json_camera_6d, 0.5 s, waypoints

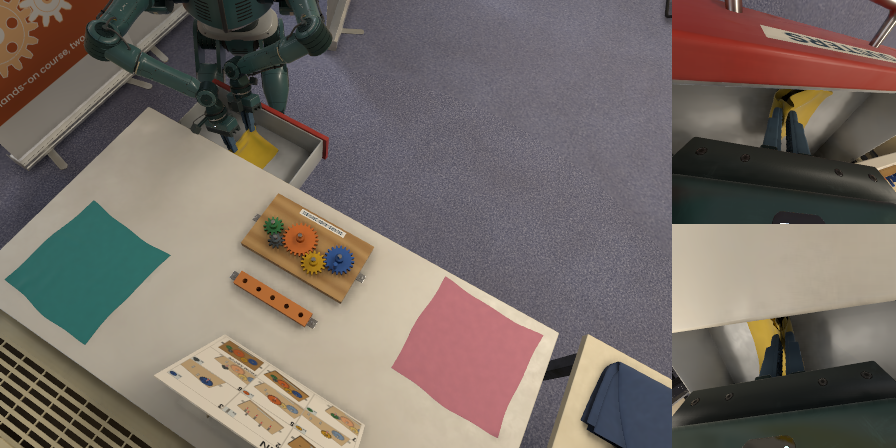R -352 -259 1457, 19 66 73, -83 -29 48, 6. L -301 -338 1497, 8 76 64, 84 30 -46, 8. Base. Camera 1955, 6 -43 -90
{"right": {"position": [-0.352, -0.259, 1.457], "rotation": [-0.528, 0.694, -0.490, -0.828, -0.294, 0.477], "gripper": 0.006}, "left": {"position": [-0.301, -0.338, 1.497], "rotation": [0.543, -0.573, 0.614, 0.836, 0.300, -0.459], "gripper": 0.008}, "base": [0.000, 0.000, 0.000]}

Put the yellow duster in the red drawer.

{"right": {"position": [-0.369, -0.262, 1.469], "rotation": [-0.528, 0.693, -0.491, -0.828, -0.294, 0.477], "gripper": 0.005}, "left": {"position": [-0.317, -0.344, 1.508], "rotation": [0.545, -0.573, 0.612, 0.834, 0.295, -0.467], "gripper": 0.004}, "base": [0.000, 0.000, 0.000]}
